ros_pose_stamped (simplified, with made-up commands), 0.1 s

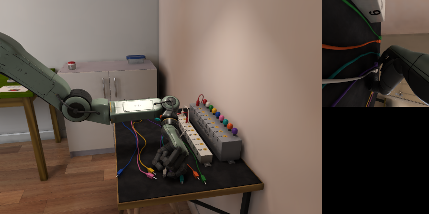R 624 -212 5, -64 -37 -67, 47 -88 4, 16, tips 21 32 129, 23 81 131, 8 52 90, -13 48 80. Base. Camera 443 -872 529, 24 90 -38, 97 -25 0
pose: {position: {x: 0.6242, y: -0.2116, z: 0.0050}, orientation: {x: 0.888, y: 0.215, z: -0.390, w: 0.115}}
gripper: {position: 0.0158}
thumb: {thumb_x: 0.0215, thumb_y: 0.0319, thumb_z: 0.1285}
index: {index_x: 0.0228, index_y: 0.0814, index_z: 0.1307}
middle: {middle_x: 0.0082, middle_y: 0.0522, middle_z: 0.0896}
ring: {ring_x: -0.0134, ring_y: 0.0483, ring_z: 0.0797}
base: {forward: 0.0000, left: 0.0000, turn_left: 0.000}

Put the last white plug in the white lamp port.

pose: {position: {x: 0.6241, y: -0.2113, z: 0.0042}, orientation: {x: 0.888, y: 0.215, z: -0.390, w: 0.116}}
gripper: {position: 0.0116}
thumb: {thumb_x: 0.0225, thumb_y: 0.0358, thumb_z: 0.1286}
index: {index_x: 0.0229, index_y: 0.0807, index_z: 0.1306}
middle: {middle_x: 0.0082, middle_y: 0.0522, middle_z: 0.0897}
ring: {ring_x: -0.0134, ring_y: 0.0482, ring_z: 0.0796}
